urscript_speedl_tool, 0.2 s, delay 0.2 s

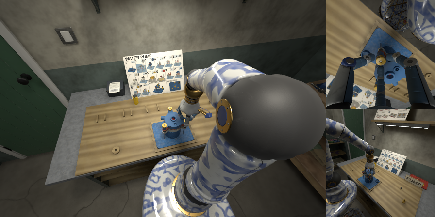R 117 535 373, 0 100 1, -94 0 -33, 31, tips 0 -23 146, 20 12 147, -20 12 146. Base. Camera 704, 0 77 64, 100 0 0

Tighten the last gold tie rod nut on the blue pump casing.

speedl(in_tool([0.001, 0.004, 0.000, 0.02, 0.03, -1.52]), a=5)
rq_move(200)
set_thumb([0.000, 0.000, 0.000])
set_index([0.000, 0.000, 0.000])
set_middle([0.000, 0.000, 0.000])
set_base([0.000, 0.000, 0.00])
